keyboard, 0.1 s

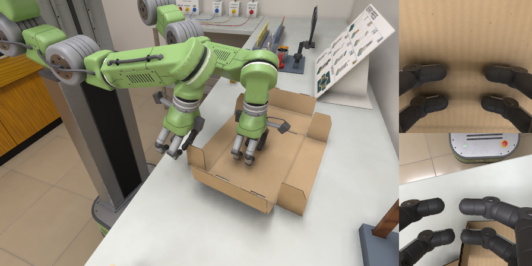R -72 415 466, -21 97 13, 54 0 84, 14, tips 18 -28 131, 18 2 127, -18 2 127, -18 -20 128. L 128 471 490, 1 100 -1, -54 -1 -84, 36, tips 18 26 129, 18 -26 129, -18 -26 128, -18 25 129. Base. Camera 1319, -2 62 78, 100 3 0

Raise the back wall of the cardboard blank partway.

R> d6 r3 s4 z3 thumb 0 2 1 ring 0 4 0 L> x10 thumb 0 -4 -2 index 0 5 -2 middle 0 5 -2 ring 0 -5 -2
